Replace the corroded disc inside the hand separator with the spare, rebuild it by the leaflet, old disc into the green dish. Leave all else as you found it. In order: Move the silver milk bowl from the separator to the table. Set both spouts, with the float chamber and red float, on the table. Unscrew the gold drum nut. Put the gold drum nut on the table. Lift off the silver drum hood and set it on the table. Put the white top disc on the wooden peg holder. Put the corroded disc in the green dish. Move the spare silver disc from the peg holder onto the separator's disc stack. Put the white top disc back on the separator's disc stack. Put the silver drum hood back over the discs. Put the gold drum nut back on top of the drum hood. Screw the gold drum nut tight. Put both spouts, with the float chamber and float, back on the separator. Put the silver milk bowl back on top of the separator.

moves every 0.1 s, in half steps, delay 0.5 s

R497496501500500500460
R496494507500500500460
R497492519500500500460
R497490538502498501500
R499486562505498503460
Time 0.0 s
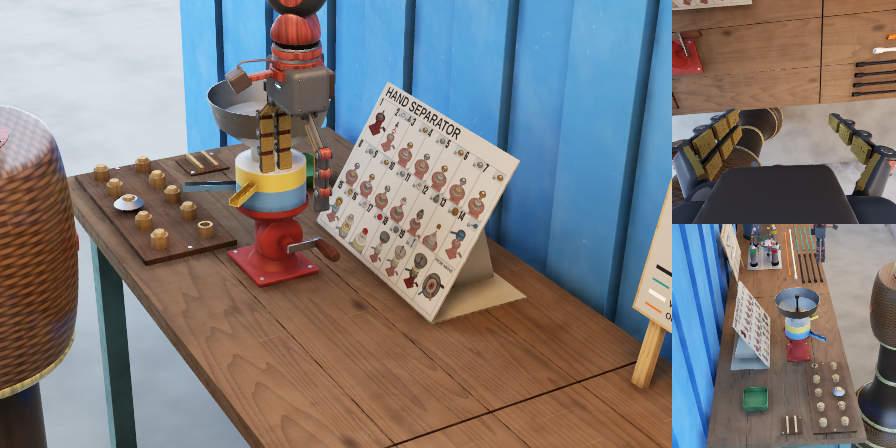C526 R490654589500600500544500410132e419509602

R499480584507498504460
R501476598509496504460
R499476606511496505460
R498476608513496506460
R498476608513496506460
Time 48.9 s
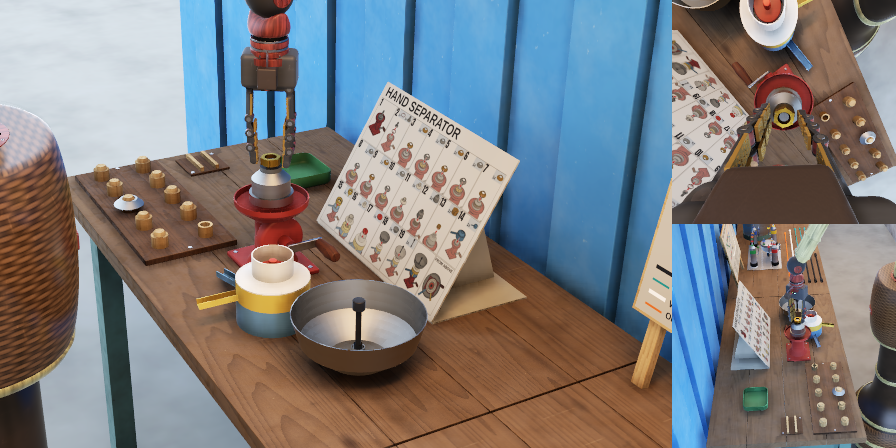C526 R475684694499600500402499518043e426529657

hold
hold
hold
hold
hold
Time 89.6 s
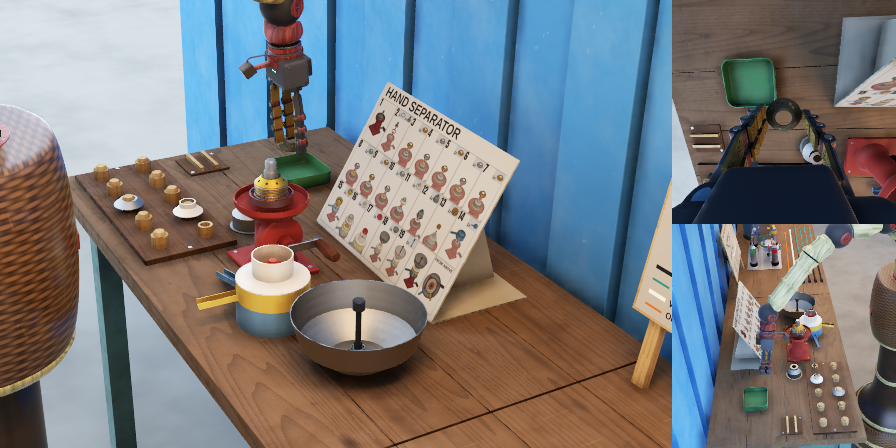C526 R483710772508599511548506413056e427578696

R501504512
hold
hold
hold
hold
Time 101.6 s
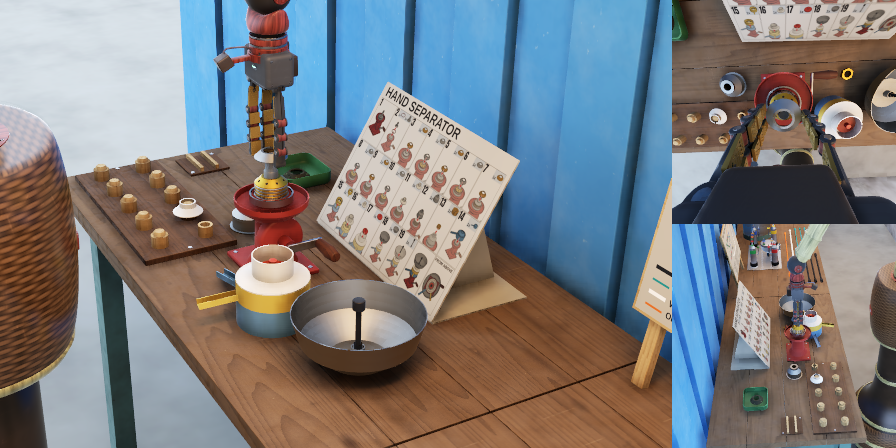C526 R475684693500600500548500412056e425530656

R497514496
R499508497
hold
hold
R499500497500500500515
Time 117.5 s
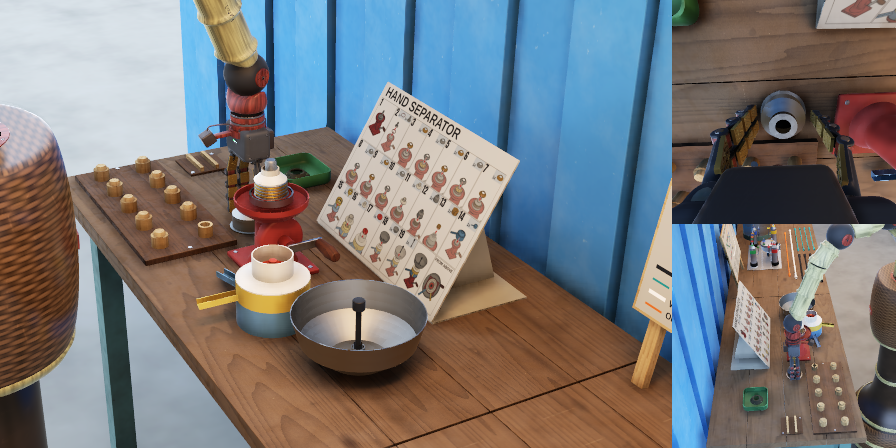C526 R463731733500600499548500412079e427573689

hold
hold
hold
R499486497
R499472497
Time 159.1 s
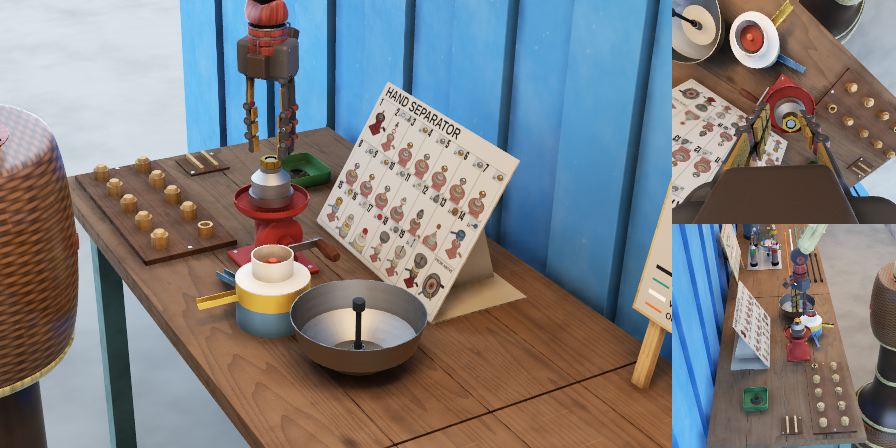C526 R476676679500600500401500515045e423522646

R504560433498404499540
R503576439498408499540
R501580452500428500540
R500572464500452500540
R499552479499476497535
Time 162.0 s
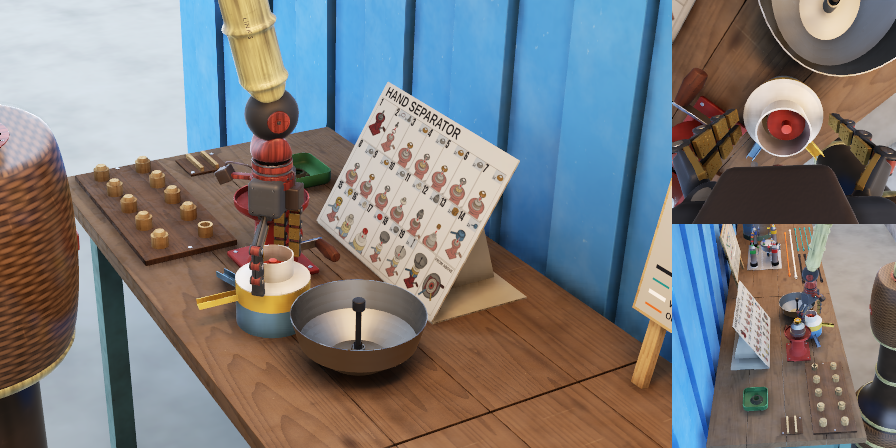C526 R479724647500600499472499404132e448555638

hold
R500496500500500500480
hold
hold
hold
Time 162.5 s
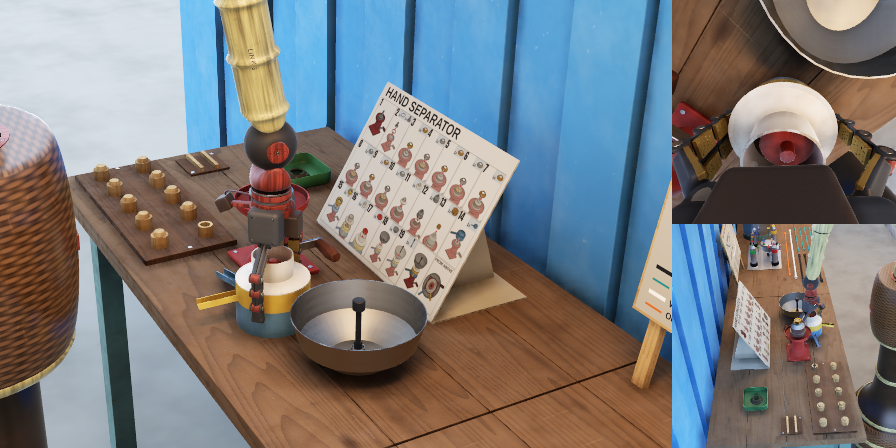C526 R478730647500600500472500404132e450561638

hold
hold
hold
hold
hold
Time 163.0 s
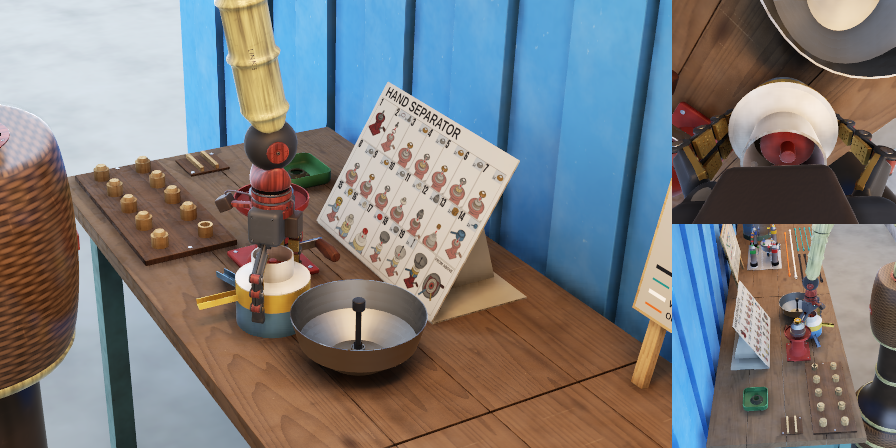C526 R478730647500600500472500404128e450561638

hold
hold
hold
R499490497
R499480497
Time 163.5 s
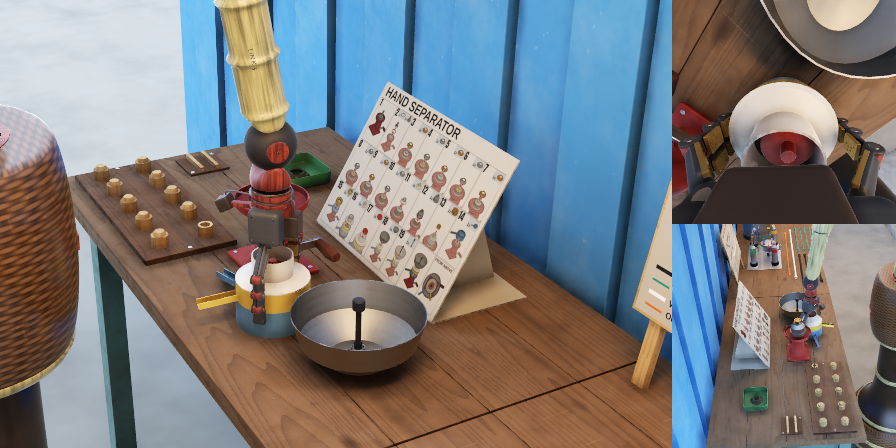C526 R478730647500600500472500404121e450561638

R498458499
R498438499
R500416500
R500402500
R501390507501496503500
R498388517501492503500
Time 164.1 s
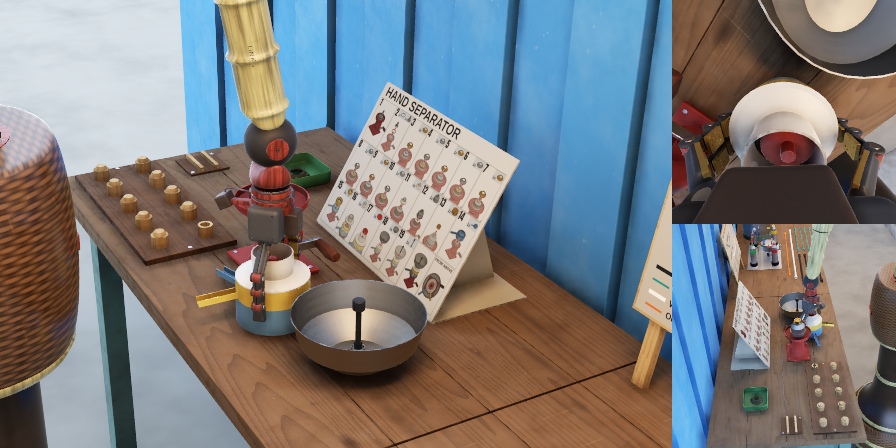C526 R478725647501600500472500404121e449557638

R498392532499482502500
R496398545499472502500
R498406550499464502500
R498414550499462502500
R497428552502462501500
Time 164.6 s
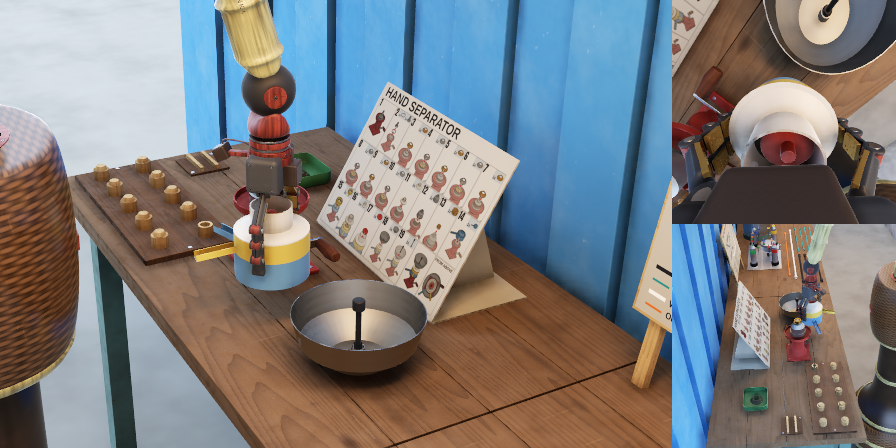C526 R478700649501600500476500403121e438537635

R496440558502464501500
R494454566502464501500
R496464576500462500500
R495478587500462500500
R493488592502464501500
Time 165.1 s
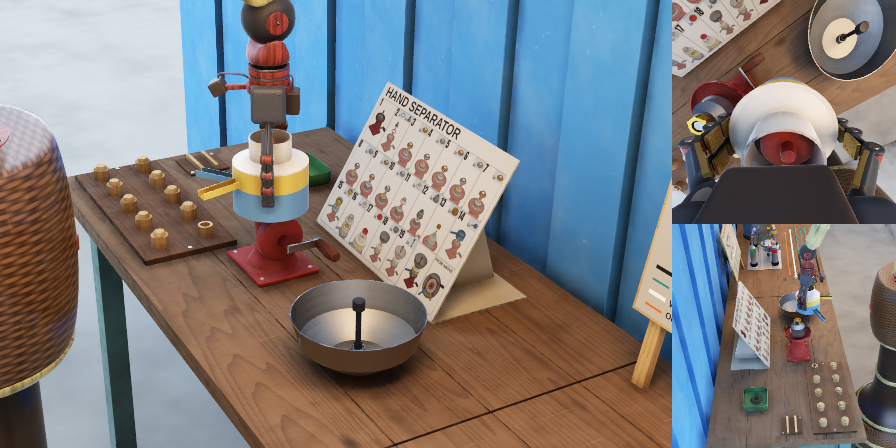C526 R478680661501600500504500400121e425523638

R492496585502468501500
R494502571502474501500
R494520548502484501500
R498536530
R497558512
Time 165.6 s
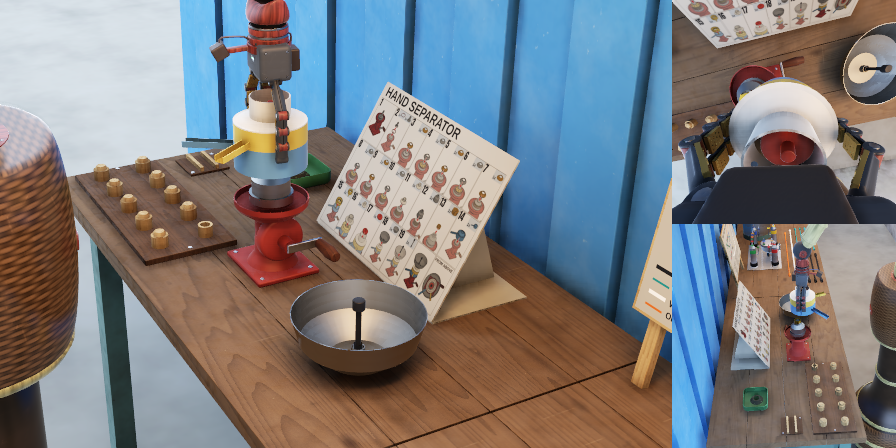C526 R476673682500600499537499407121e421521647

R499570502
R497570496
R499558497
R499538497
R497522496
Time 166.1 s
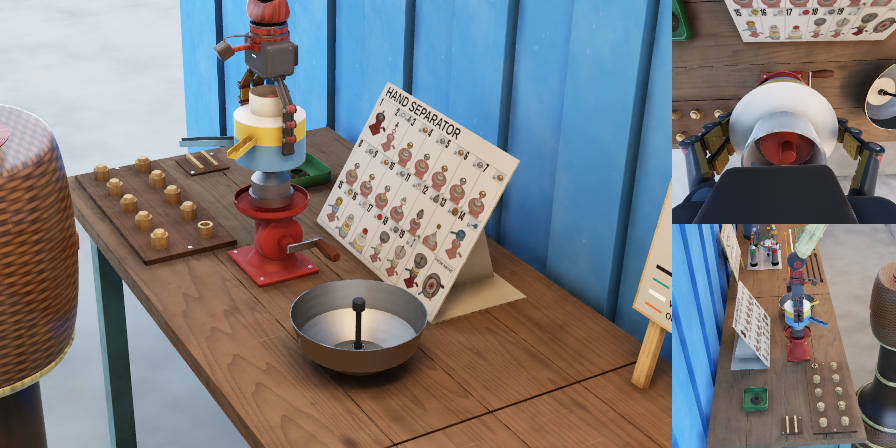C526 R475683694500600499548500412121e424528656

R499506497
R497500496
hold
hold
R502500496
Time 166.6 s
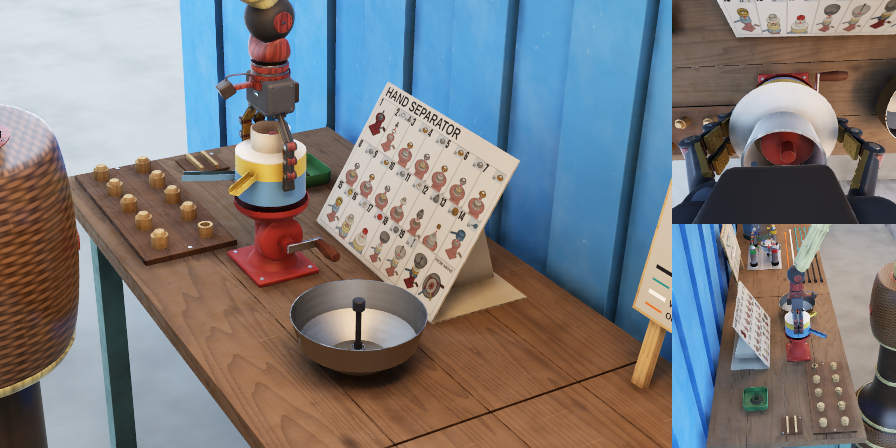C526 R476695694500600500548500412121e429537660

R502504496
R500508496
R499510497
R499508497
R499506497
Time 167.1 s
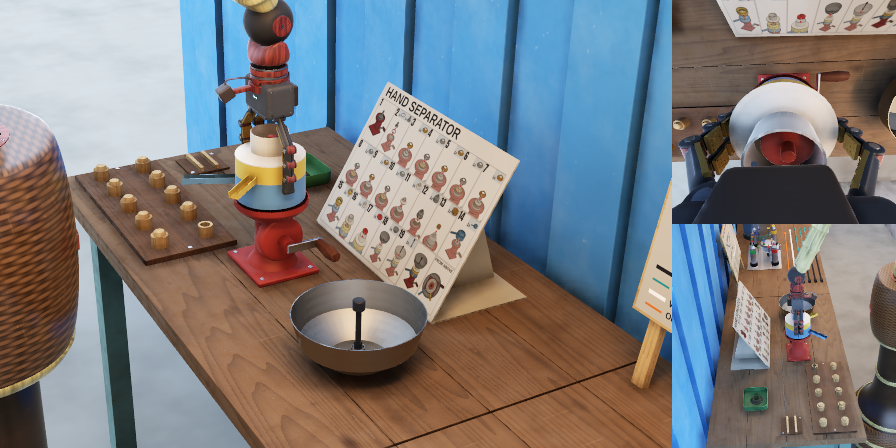C526 R476696694500600500548500412121e430538660

hold
hold
hold
R499500497502500501511
hold
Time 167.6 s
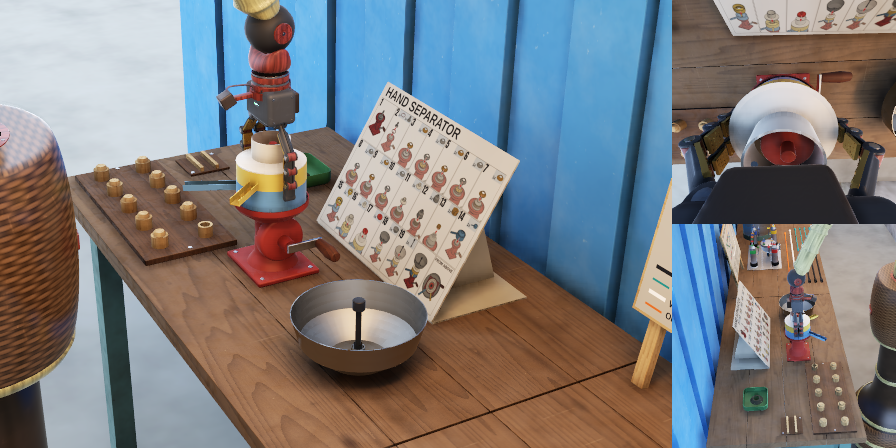C526 R476699694500600500548499412121e431540661

hold
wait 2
R499498497
R497496496500500500500
hold
hold
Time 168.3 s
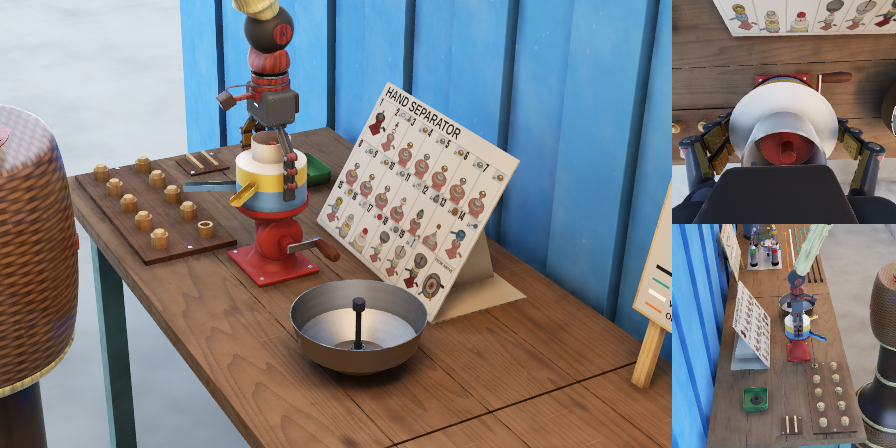C526 R476699694500600500548500412124e431541661

hold
R499488497
R499478497
R501458498
R499442497
R501424498
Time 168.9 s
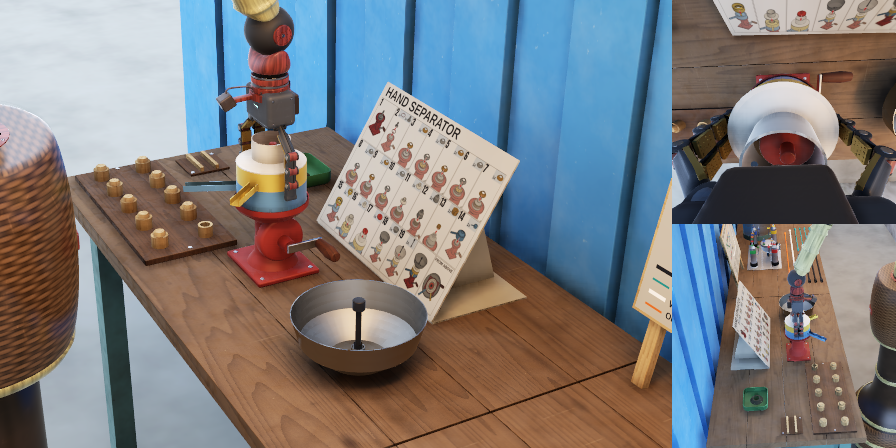C526 R476699694500600500548500412132e431541661

R499416497
R499418497
R499430497
R499452497
R501470498
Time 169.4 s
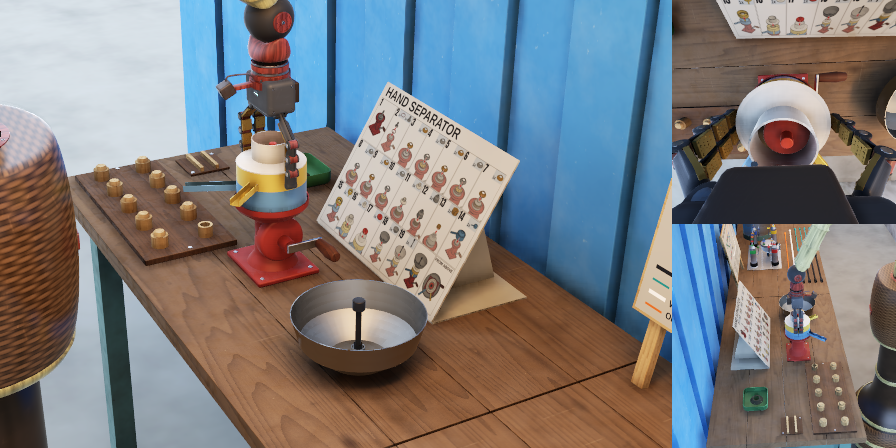C526 R476690694500600500548500412132e427533658

R501484498
hold
hold
hold
hold
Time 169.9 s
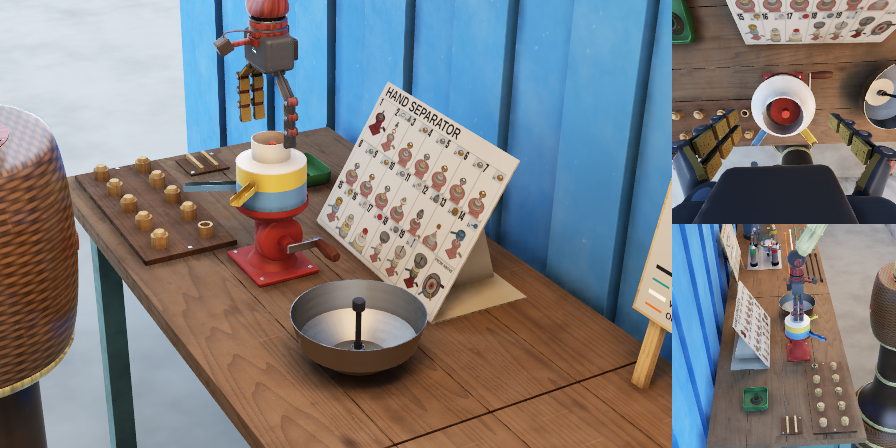C526 R476674694500600500548500412132e421524653

R492498503500494500500
R484500510500486500500
R475502514500476500500
R471502517500470500500
R471502517502466501500
R474502516502466501500
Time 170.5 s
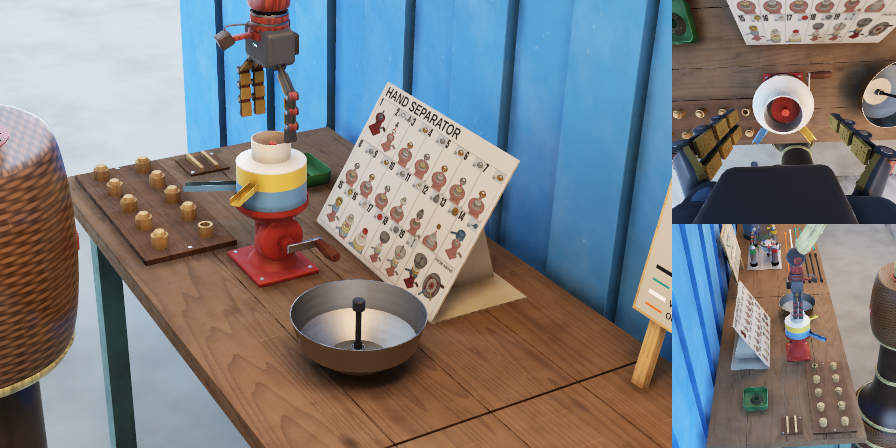C526 R475673694500600500549500413132e421523653

R474504516500468500500
R474506516500472500500
R479512510502482501500
R489516504
R496520498
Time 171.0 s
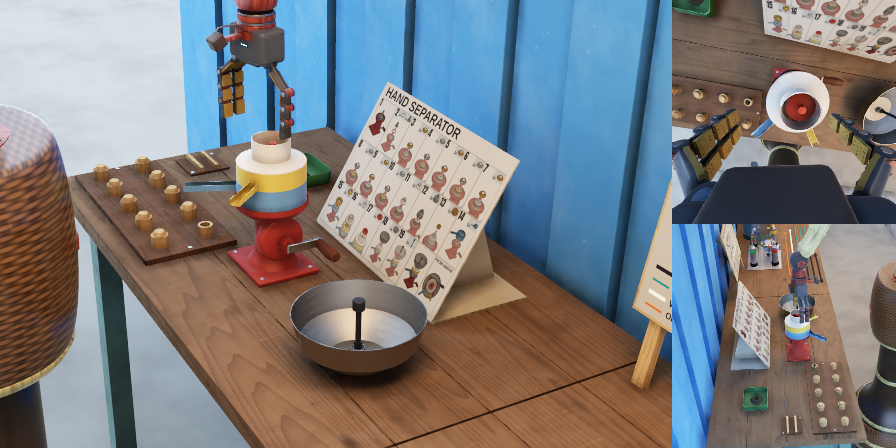C526 R469674699500600500570500429132e418524656

R499520497500500500500
R499520497
R499516497
R496508498
hold
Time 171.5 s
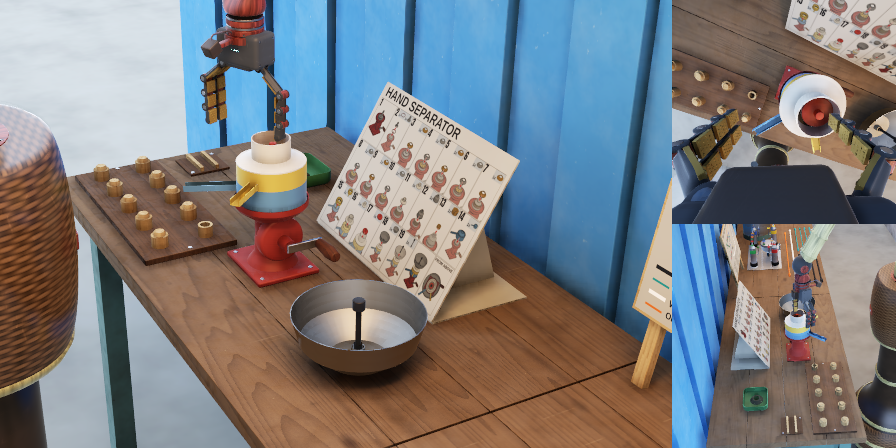C526 R465678702500600500579500439132e418526659

R496494500
R495496502
R495496502
R496498500
hold
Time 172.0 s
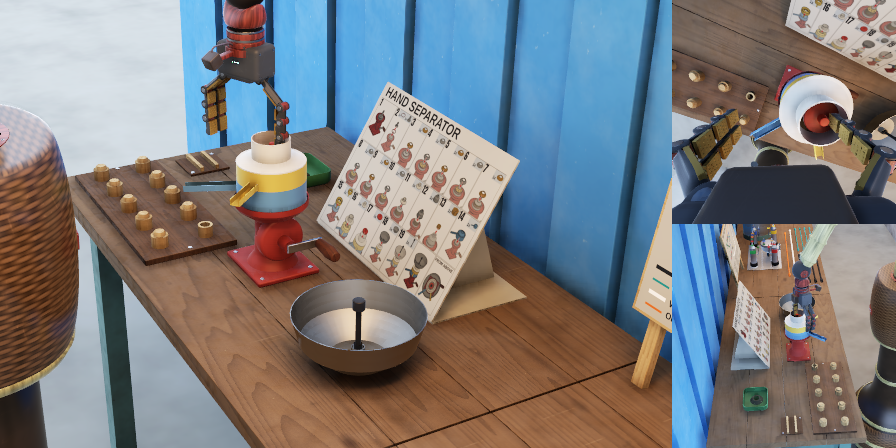C526 R465682702500600500579500439132e419528661

hold
R499496497
hold
hold
hold
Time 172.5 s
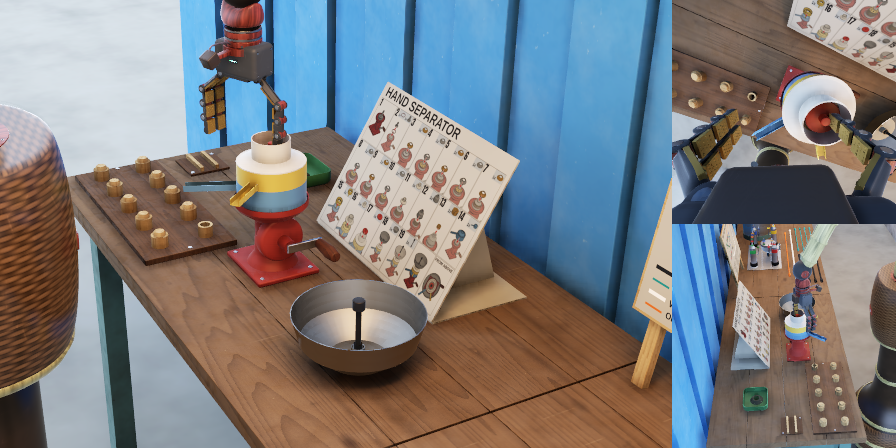C526 R464682703500600500579500439132e419528661

hold
R499494497
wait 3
R499488497
R500476496
R502454496
R501438494
R504432487
R510444471500502500460
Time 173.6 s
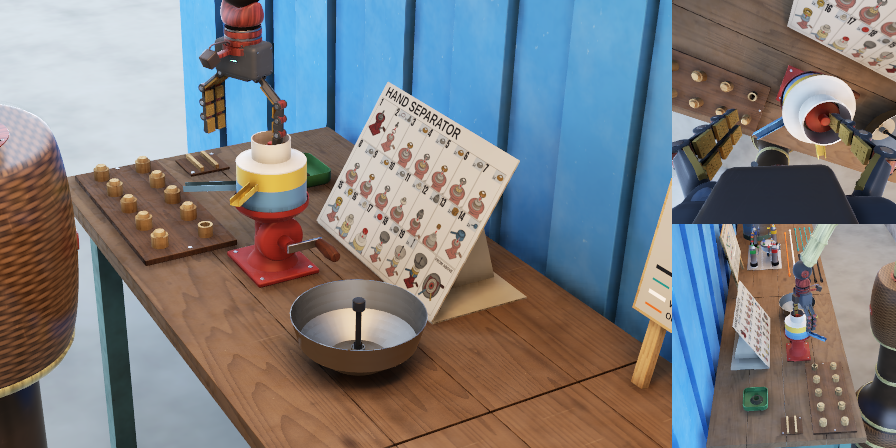C526 R464682703500600500579500439132e418528661

R523466444502508501460
R534484421504512502460
R541496402505516504500
R546498393505518503500
R545500391505520503500
